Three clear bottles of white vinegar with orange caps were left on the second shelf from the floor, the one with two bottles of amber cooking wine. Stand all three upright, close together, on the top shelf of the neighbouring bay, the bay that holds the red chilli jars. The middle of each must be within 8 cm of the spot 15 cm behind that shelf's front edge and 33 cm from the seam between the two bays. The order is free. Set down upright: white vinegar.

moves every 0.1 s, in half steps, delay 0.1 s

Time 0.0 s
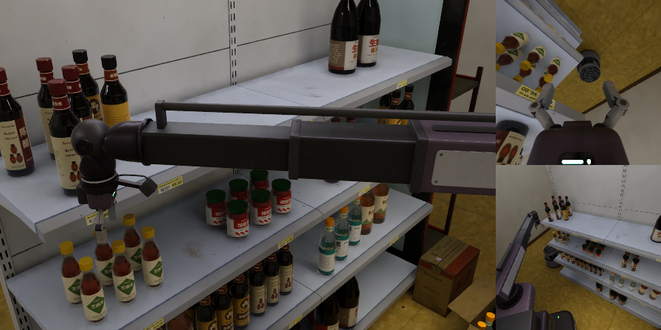C526 R429629446500600499499499400070e454581443

hold
R515500515506496500500
R536498540514490499500
R557496561520486497500
R569494573524484495500
R574492576528482493500
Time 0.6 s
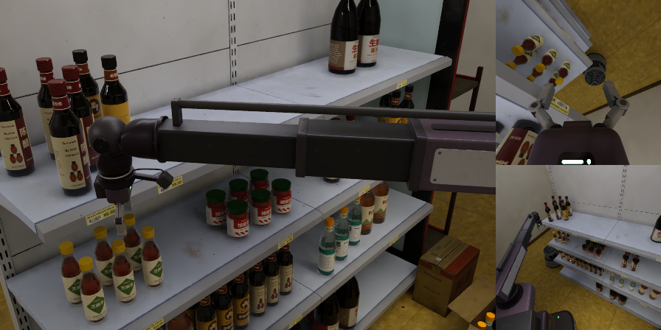C526 R438629455501599510507510401070e460581446

R576490576528480493500
R576488578528480493500
R576486578528482493500
R574484576526482493500
R574480576526482491500
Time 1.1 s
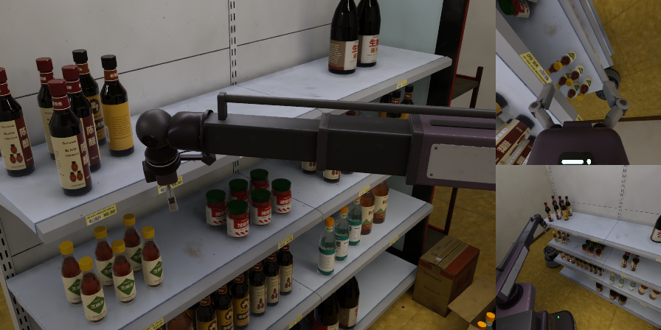C526 R459626476503594535525534409070e479581453

R574478576526482491500
R574476578528482491500
R574476576528482491500
R574474576527482489500
R573474574527482489500
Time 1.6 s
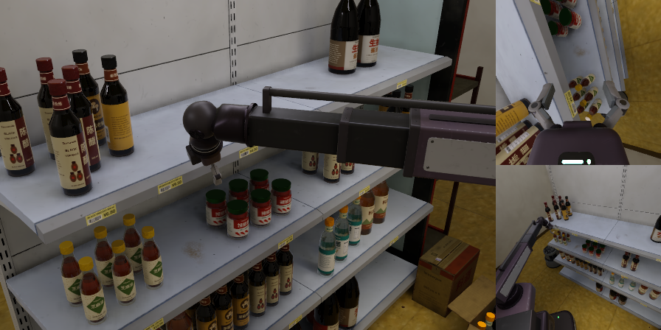C526 R479621497501582557542551425070e500581461

R572470576527482489500
R573470574527482489500
R573468574527482489500
R573466574527482489500
R571466573527482489500
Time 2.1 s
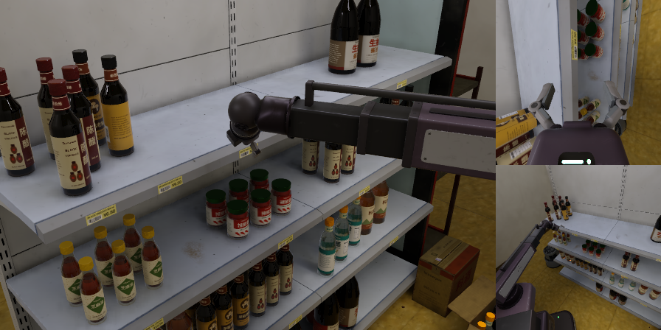C526 R498613517497566575559561448070e520581470

R571464573527484487500
R571464573527484487500
R569462573527484487500
R569462573529484487500
R569460573529484485500
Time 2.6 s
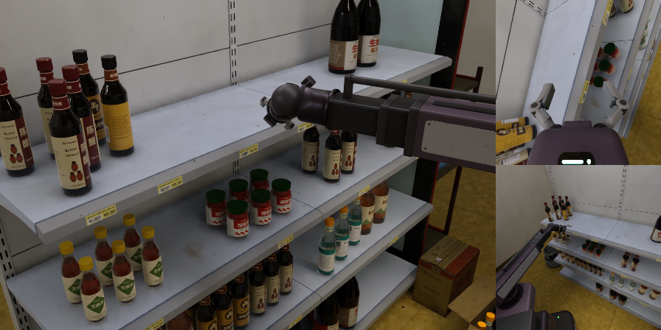C526 R517604537491547588573563473070e541581480

R569460573527484485500
R569460573527484485500
R569460573527484485500
R569462573527484485500
R569464573527484483500
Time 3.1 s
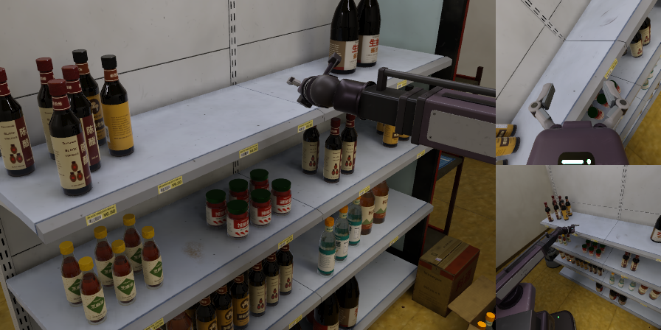C526 R536594557482527595583556500070e561581493

R568464575527484483500
R568466575525484483500
R568468575525482483500
R568470575523482483500
R570474577523482481500
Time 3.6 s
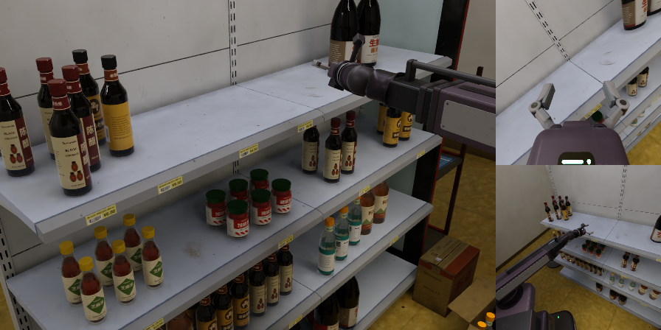C526 R555585577469509595589539525070e581581509

R570478577521482481500
R557484561517486485500
R536492538510492490500
R521498521504494494500
R517498517502496494500
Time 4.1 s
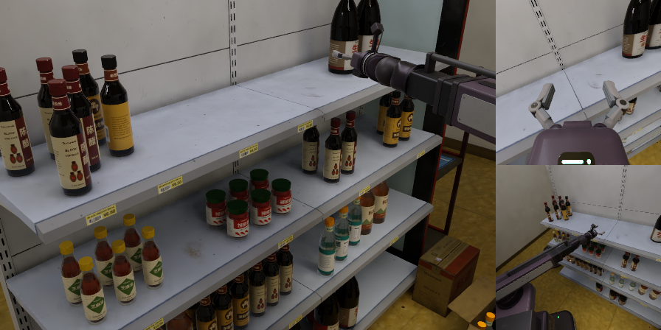C526 R569581593458500591589522541070e599581525

R519498519502496494500
R519498521504496494500
R519498519504494494500
R517498519504494496500
R529498531506492492500
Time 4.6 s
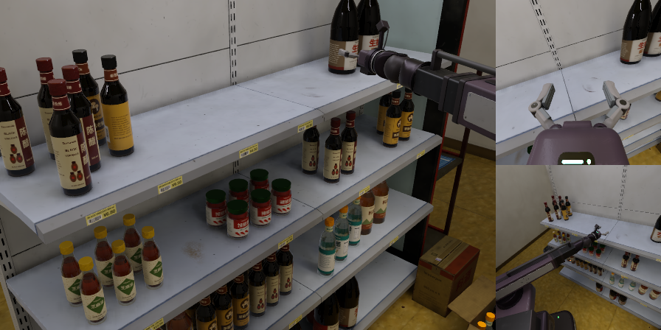C526 R574580598454499589587516546070e605581531

R550500552509486484500
R559504561509482482500
R555506555507484484500
R536504536505488488500
R515502515
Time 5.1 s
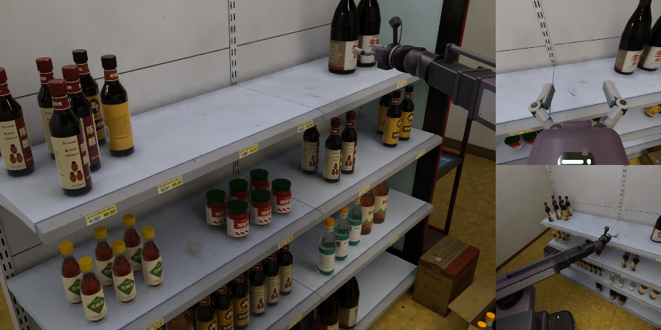C526 R586581610444500583583503556070e619581545

hold
hold
hold
hold
R500504500
R500510500
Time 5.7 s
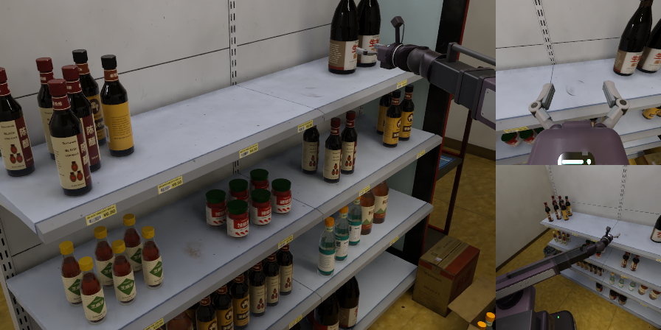C526 R588581611442500581581500558070e621581548

R500516500e500516500
R498522500e500522500
R498528500e500530500
R500536500e500536500
R500542500e500540500
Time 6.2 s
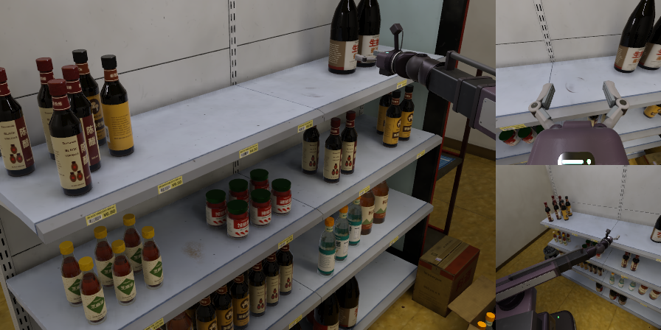C526 R587587611442500581581500558070e621586548

R500548500e500544500
R500554500e500544500
R500556500e500544500
R498552500e500544500
R498552500e500544500
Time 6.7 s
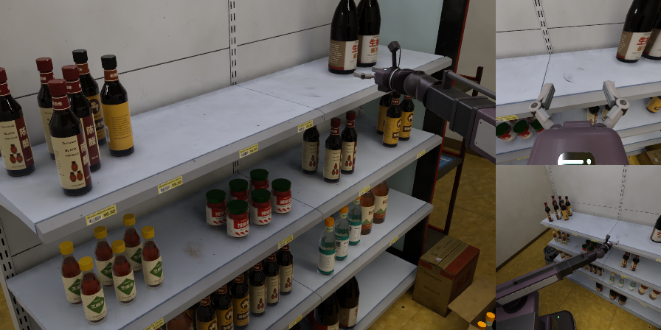C526 R588600611442502581581500558070e621597548

R500552500e500544500
R500550500e500544500
R500552500e500544500
R500552500e500544500
R500550500e500544500
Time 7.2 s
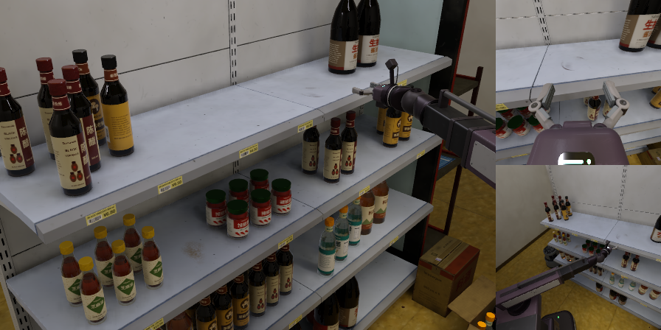C526 R588611611442502581581500558070e621610548

R500550500e500544500
R500552500e500544500
R498548500e500544500
R498548500e500544500
R500550500e500544500
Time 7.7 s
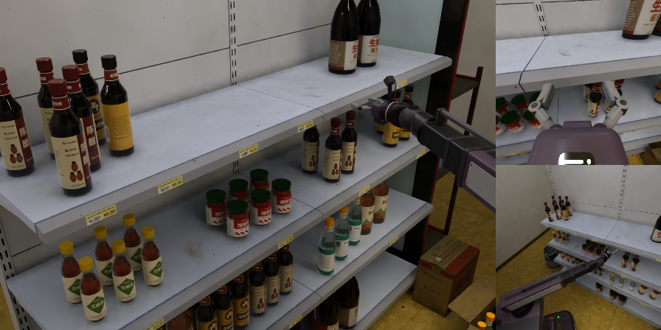C526 R588623611442502581581500558070e621622548

R500552500e500544500
R500552500e500544500
R500548500e500544500
R500548500e500544500
R500550500e500544500
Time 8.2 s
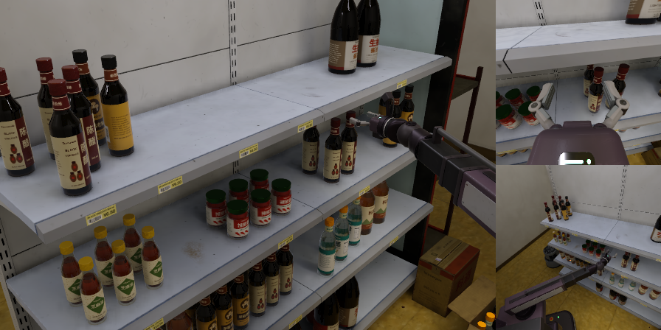C526 R588637612442502581581500558070e621635548

R498550500e500544500
R498550500e500544500
R500552500e500544500
R500552500e500544500
R500552500e500544500
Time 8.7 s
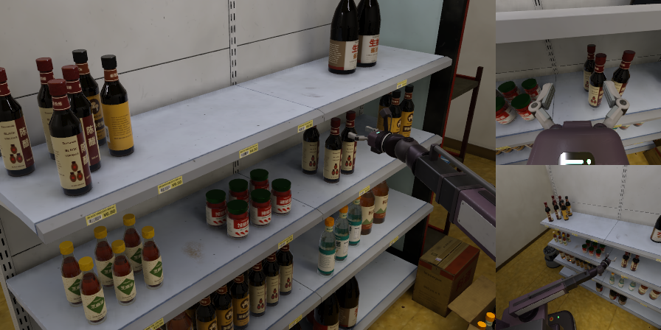C526 R588650612442502581581500558070e621647548

R500548500e500544500
R500548500e500544500
R500552500e500544500
R500552500e500544500
R500550500e500544500
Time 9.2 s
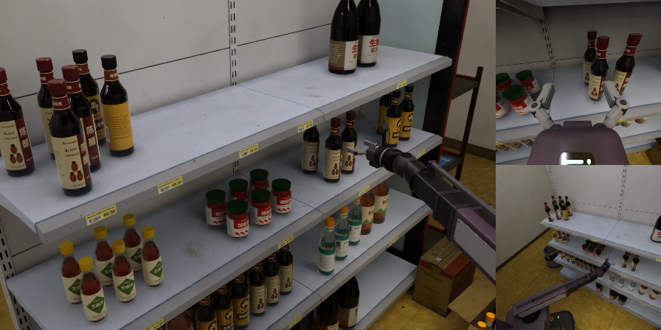C526 R588662612442502581581500558070e621660548

R498550500e500544500
R498550500e500544500
R500546500e500544500
R500540500e500544500
R500534500e500540500
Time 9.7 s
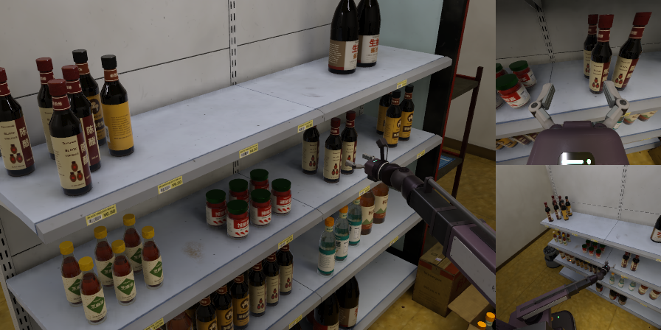C526 R588674612442501581581500558070e621672548

R500526500e500528500
R500518500e500518500
R500510500e500510500
hold
hold
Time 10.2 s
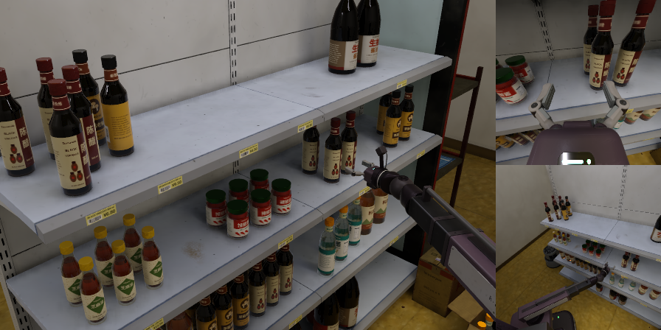C526 R588680612442500581581500558070e621680548

hold
R500502500
R500506500e500508500
R498514500e500514500
R498522500e500522500
R500528500e500528500
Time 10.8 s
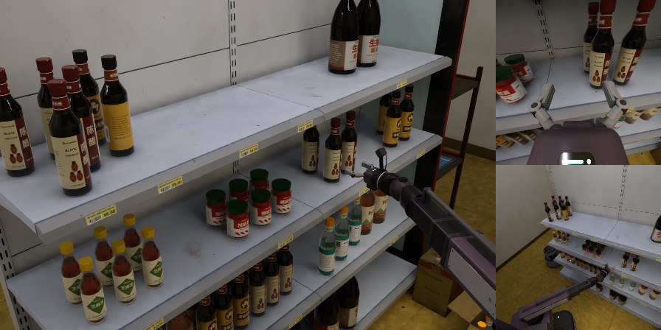C526 R587682612442500581581500558070e621681548

R500532500e500534500
R500538500e500538500
R500546500e500542500
R500552500e500544500
R500556500e500544500
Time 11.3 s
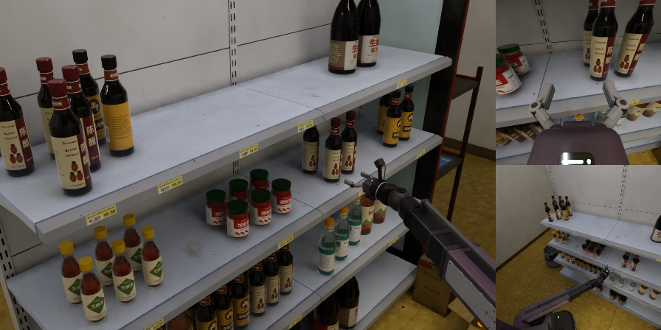C526 R588692612442501581581500558070e621690548

R500554500e500544500
R500552500e500544500
R498550500e500544500
R498552500e500544500
R500550500e500544500
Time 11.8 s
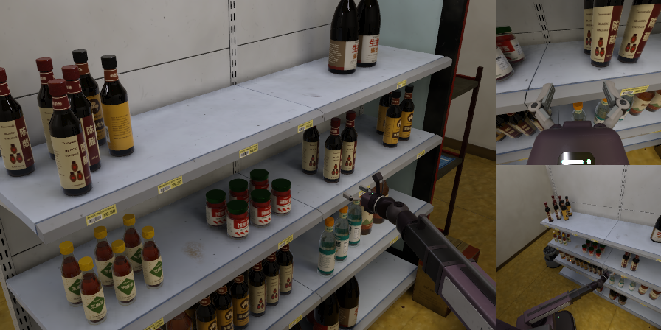C526 R587705612442502581581500558070e621703548

R500550500e500544500
R500550500e500544500
R500550500e500544500
R500550500e500544500
R500550500e500544500
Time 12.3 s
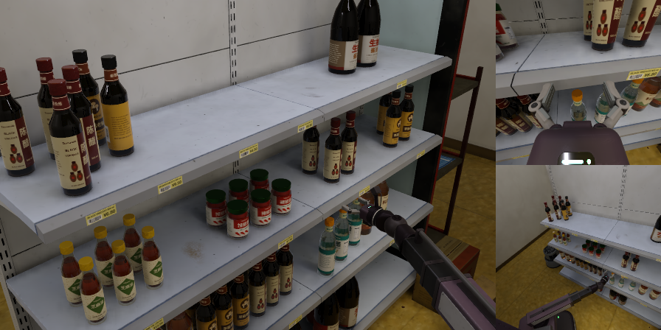C526 R587718612442502581581500558070e621715548

R500552500e500544500
R500552500e500544500
R500548500e500544500
R500548500e500544500
R500550500e500544500
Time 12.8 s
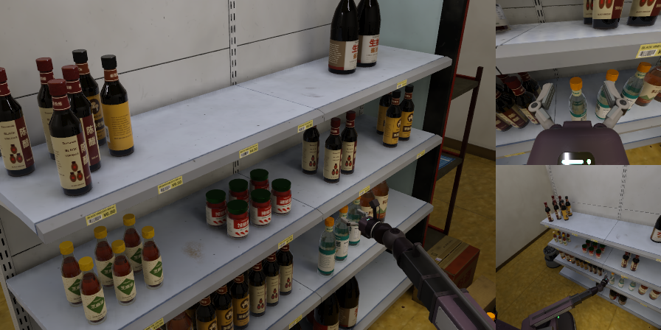C526 R588730612442502581581500558070e621728548

R500552500e500544500
R498552500e500544500
R498552500e500544500
R500550500e500544500
R500550500e500544500
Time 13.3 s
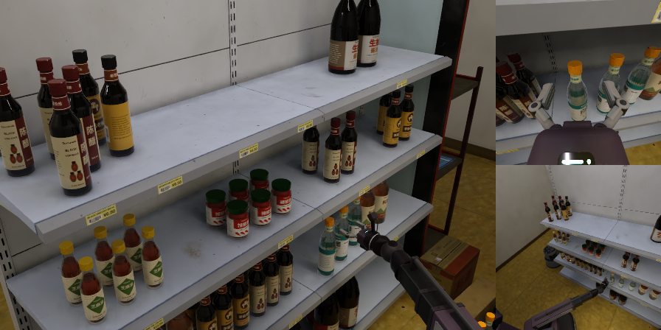C526 R587743612442502581581500558070e621740548

R500548500e500544500
R500550500e500544500
R500550500e500544500
R500550500e500544500
R500552500e500544500
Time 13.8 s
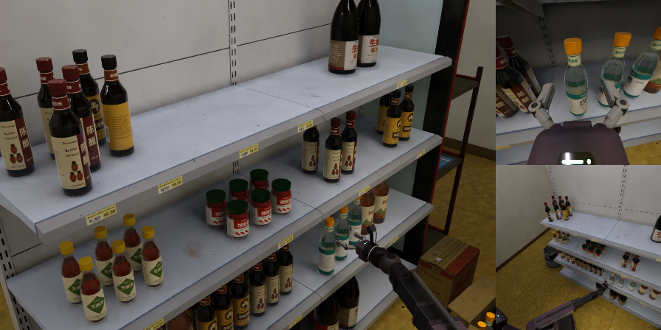C526 R587755612442502581581500558070e621753548

R500550500e500544500
R500550500e500544500
R500550500e500544500
R500550500e500544500
R500548500e500544500
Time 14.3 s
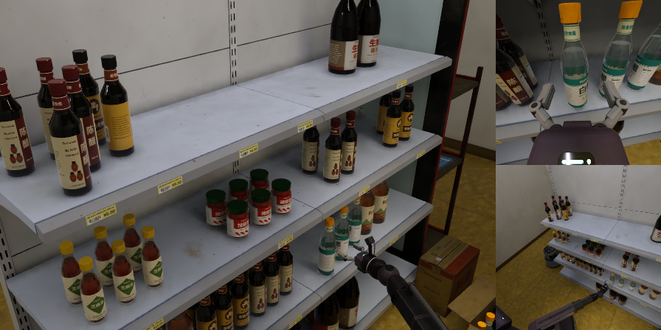C526 R588766612442502581581500558070e621765548

R500544500e500544500
R500538500e500544500
R498530500e500534500
R498520500e500522500
R500512500e500512500
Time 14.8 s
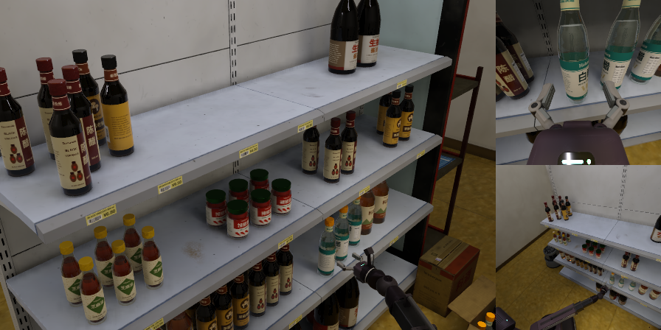C526 R587778612442500581581500558070e621777548

hold
hold
hold
hold
R486500507
R473500517
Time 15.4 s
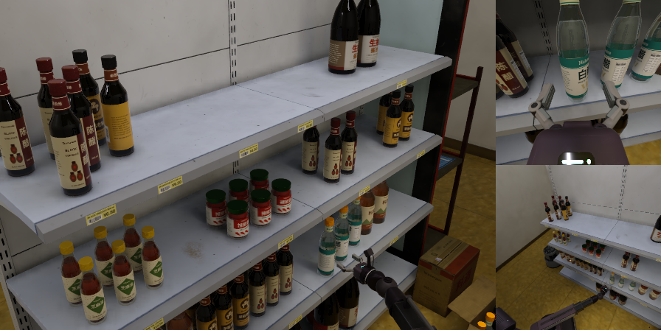C526 R588779612442500581581500558070e621778548

R471500521
R477500519
R483500515
R489500512
hold
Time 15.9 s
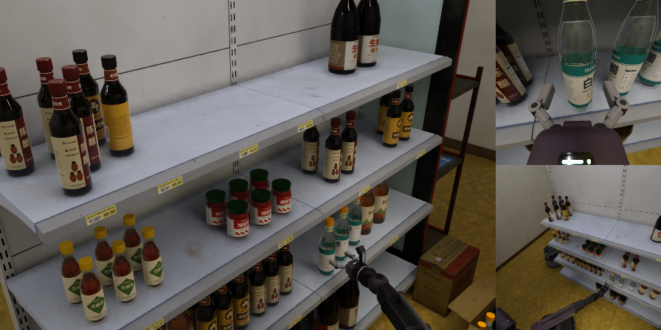C526 R581779616442500581581500558070e616778553

hold
hold
R489500516
R477500531
R468500543
R468500543
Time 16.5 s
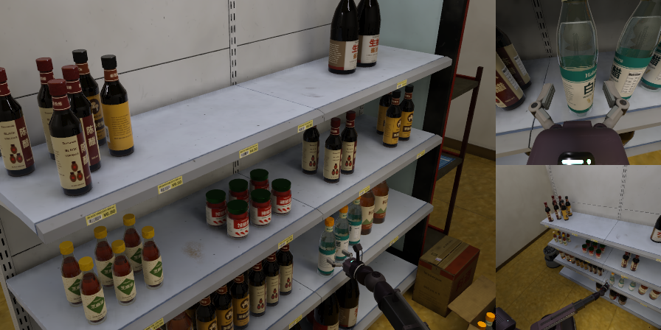C526 R578779620442500581581500558070e613778557

R470500541
R476500533
R483500525
R487500517
hold
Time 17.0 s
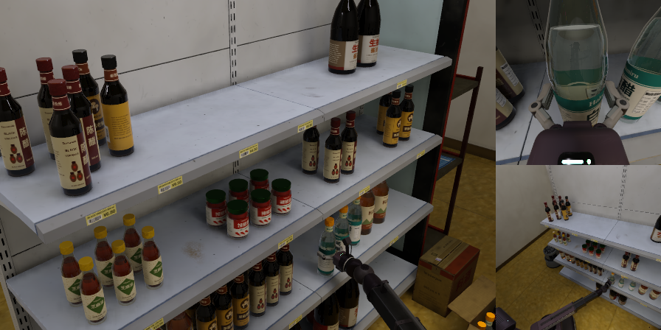C526 R572779629442500581581500558070e607778567

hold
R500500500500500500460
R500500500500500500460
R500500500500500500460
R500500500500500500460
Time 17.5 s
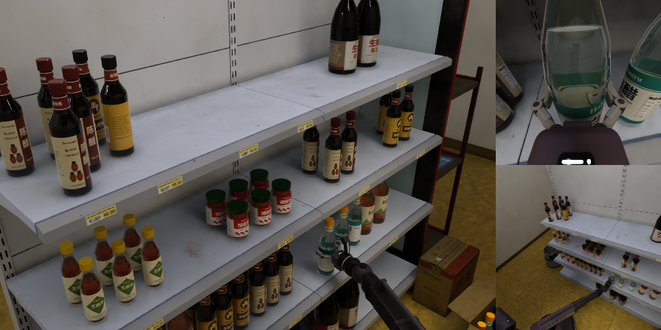C526 R571779631442501581581500558067e606778568

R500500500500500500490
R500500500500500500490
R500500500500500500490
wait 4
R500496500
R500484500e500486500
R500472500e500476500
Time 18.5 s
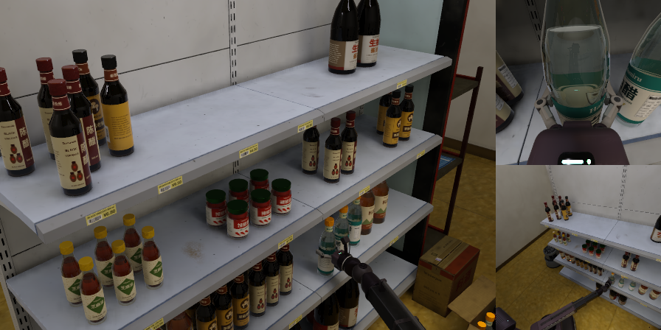C526 R571779631442501581581500558061e606778568

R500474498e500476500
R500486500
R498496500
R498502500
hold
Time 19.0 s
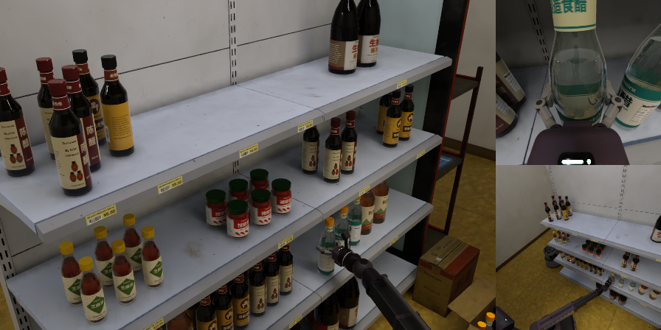C526 R571774631442501581581500558062e606774568

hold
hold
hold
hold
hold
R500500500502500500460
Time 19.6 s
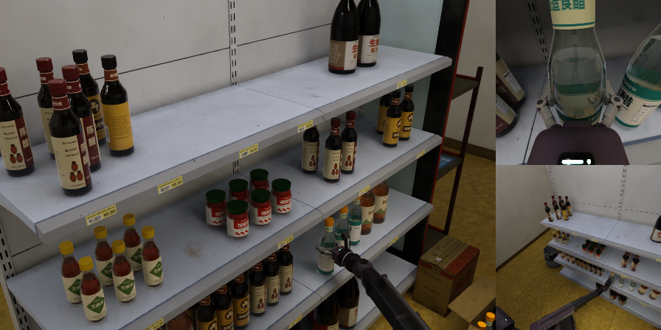C526 R571774631442501581581500558061e606774568

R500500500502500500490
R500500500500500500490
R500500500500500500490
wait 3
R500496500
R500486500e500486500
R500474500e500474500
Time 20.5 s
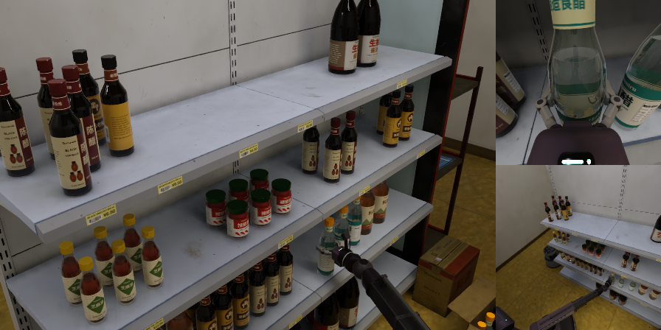C526 R571774631442500581581500558061e606774568

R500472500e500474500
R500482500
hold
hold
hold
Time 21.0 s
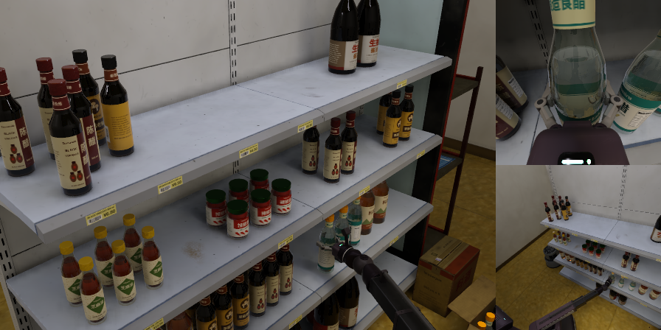C526 R571769631442500581581500558061e606769568

R515500479
R530500457
R543498440
R547500432
R547498432
R543498440
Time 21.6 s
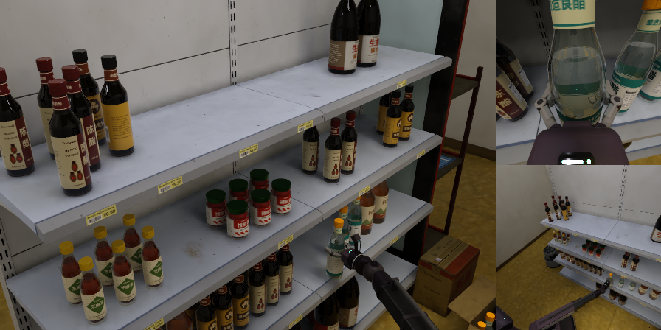C526 R579769620442500581581500558061e614769556

R534500454
R526500465
R513500483
hold
R498500500
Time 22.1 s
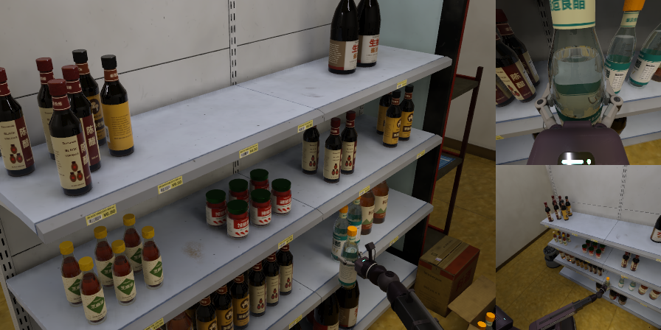C526 R587769608442500581581500558061e621769544

hold
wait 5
R500498500
R500494498
R500486498e500488500
R500476500e500480500
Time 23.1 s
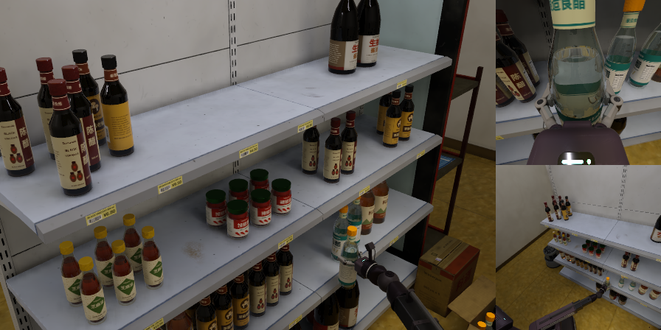C526 R587769608442500581581500558061e621769544

R500470500e500472500
R500464500e500466500
R500458498e500460500
R500450500e500456500
R500444500e500456500
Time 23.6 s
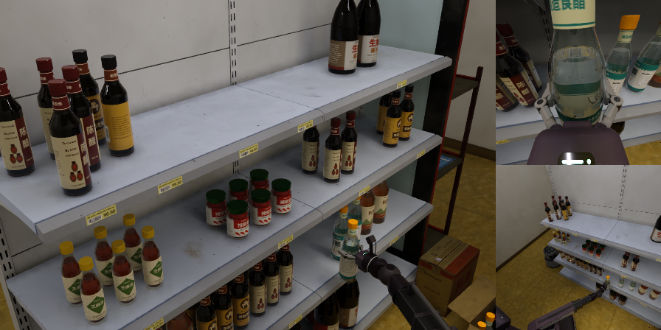C526 R587761608442500581581500558061e621761544

R500442500e500456500
R500444498e500456498
R500446498e500456498
R500446498e500456500
R500448500e500456500
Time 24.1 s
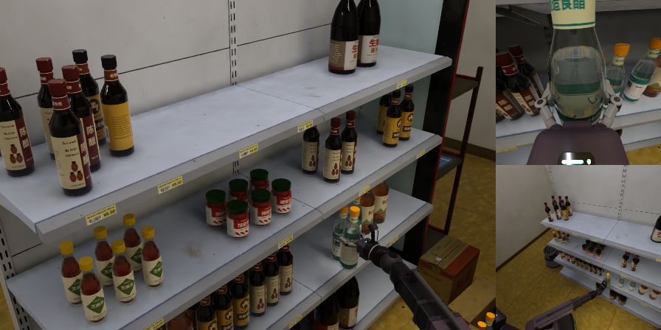C526 R587747608442498581581500558061e621748544

R500448500e500456500
R500448500e500456500
R500448498e500456500
R500448498e500456500
R500448500e500456500
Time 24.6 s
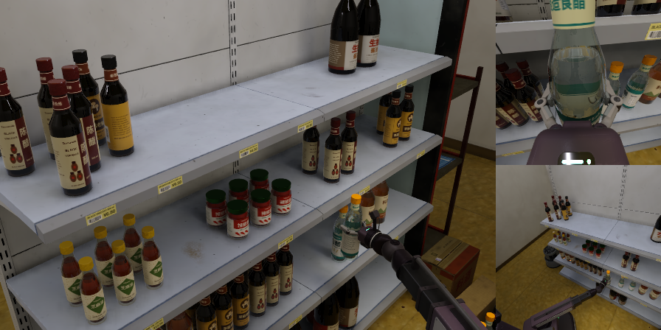C526 R587736608442498581581500558061e621736544

R500446500e500456500
R500446500e500456500
R500450498e500456500
R500450498e500456500
R500448500e500456500
